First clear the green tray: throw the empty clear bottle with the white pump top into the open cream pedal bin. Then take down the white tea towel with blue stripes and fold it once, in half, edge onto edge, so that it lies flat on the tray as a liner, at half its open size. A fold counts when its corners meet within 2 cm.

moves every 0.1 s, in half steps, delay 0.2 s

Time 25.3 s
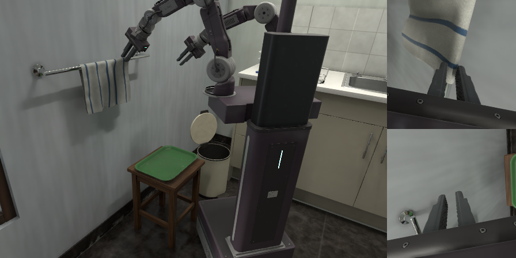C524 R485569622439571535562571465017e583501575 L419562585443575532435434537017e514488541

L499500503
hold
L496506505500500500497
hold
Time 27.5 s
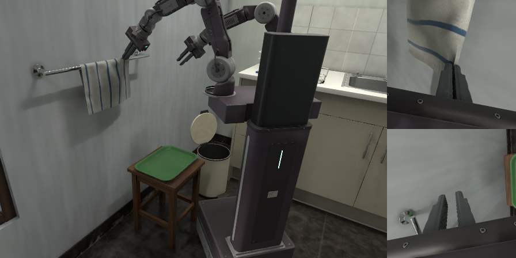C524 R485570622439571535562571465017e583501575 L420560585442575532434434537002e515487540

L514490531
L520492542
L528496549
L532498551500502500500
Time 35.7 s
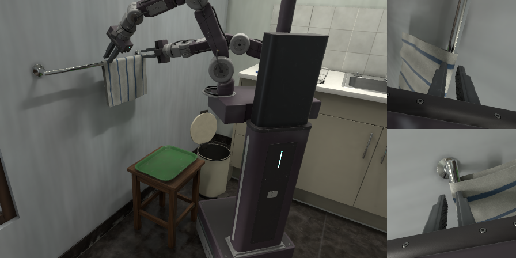C524 R436559612413520546518598490017e558534570 L405560561443575533434434537017e506490534

R501502502
R501506502 L501504502
R501508502 L501506502
R499510503 L501506502
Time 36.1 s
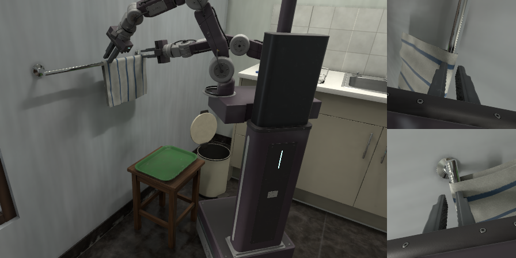C524 R436559612413520546517598490017e557536570 L405560561443575533434434537017e505490534

R499512503 L499506503
R499512503 L499506503
R498510505
R498506505 L497502504
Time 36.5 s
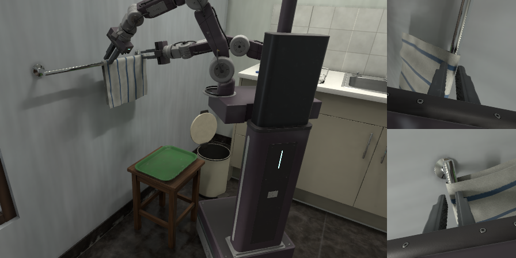C524 R436561612414520546518598490017e557537570 L406561561443575533434434537017e505490534

L497502504
R501498502500500500490 L497502504500500500491
hold
L497500504
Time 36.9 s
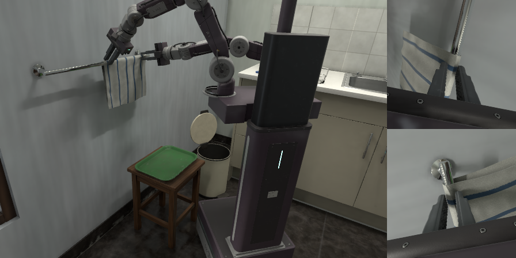C524 R436562612414521546518598490017e557537570 L406562561443576533434435537017e505490534

R498498505 L494506506500500500497
L494506506
R497502506 L496508505500500500505
L496506505
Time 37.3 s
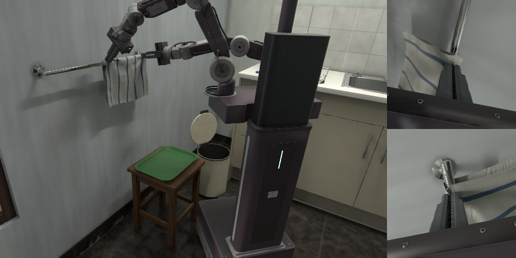C524 R437561612414520546518598490005e557537570 L406561560443575533434434537002e505490534

L497506504
R498504505
L498504505
R498502505500500500495 L498504505499500498495
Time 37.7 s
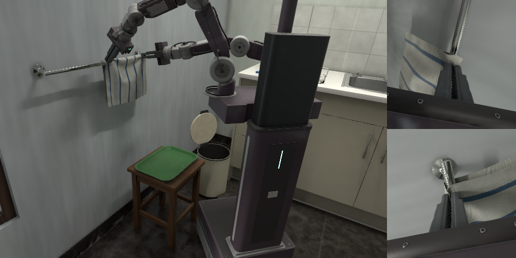C524 R437561612414520546518598490005e557537570 L406561560443575533434434537004e505490534

R500502504
hold
hold
R498502505
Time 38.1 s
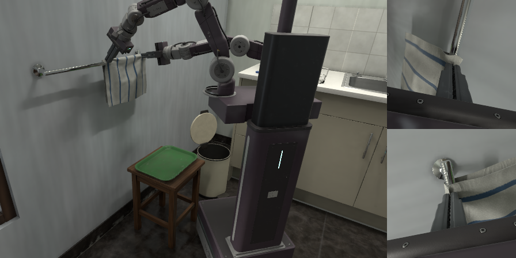C524 R437561612414520546518598490002e557536570 L406561560443576533434434537002e505490534

L497504504
hold
R500504504 L499504503
hold
